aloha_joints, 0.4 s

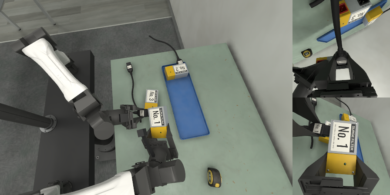R joints 5 23 106 18 47 106, 499 -115 164, 34 72 -61, 92 -13 36, 66. L joints 58 29 93 12 144 15, 430 -43 152, 91 8 -41, 8 93 36, 32. Camera 461 -201 723, 0 37 -93, 99 -14 -5
[1.012, 0.506, 1.630, 0.213, 2.521, 0.270, 0.43, 0.083, 0.393, 1.848, 0.322, 0.813, 1.855, 0.88]

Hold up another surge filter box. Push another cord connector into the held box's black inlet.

[1.003, 0.609, 1.354, 0.595, 2.516, 0.510, 0.30, 0.083, 0.393, 1.848, 0.319, 0.811, 1.861, 0.75]
